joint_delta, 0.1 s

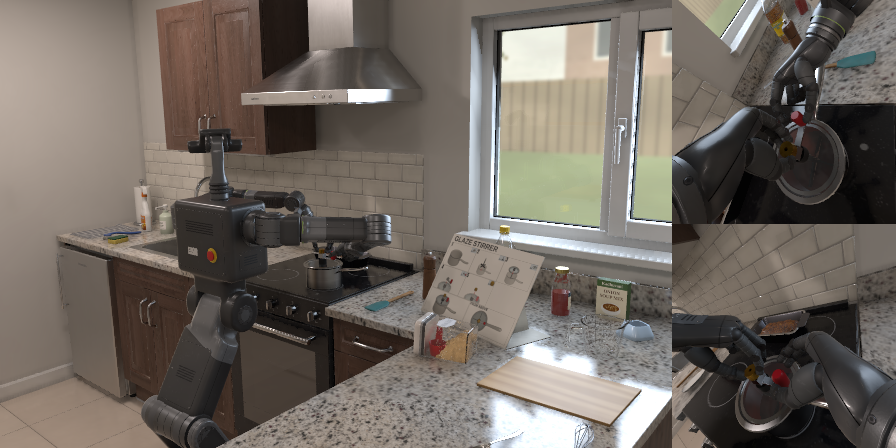R joints 88 48 -110 102 23 -2 134, 514 -44 151, -6 88 -47, 100 7 0, 35, tips 15 22 124, 24 72 126, 7 72 125, -10 40 66, -21 39 60. L joints 93 31 -93 96 80 -53 20, 506 19 162, 0 1 -100, -65 76 0, 18, tips 15 -30 124, 24 -63 126, 6 -62 125, -9 -40 59, -21 -40 54. Torso joints 384. Base. Camera -1311 -1638 744, 74 64 -19, 65 -76 -3

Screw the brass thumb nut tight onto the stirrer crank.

R501500500500500500500499t500501500i500500500m500500500r500500500l500500499 L463487553410684471145485t501486496i498509497m500505498r500499498l500500499 B500500500
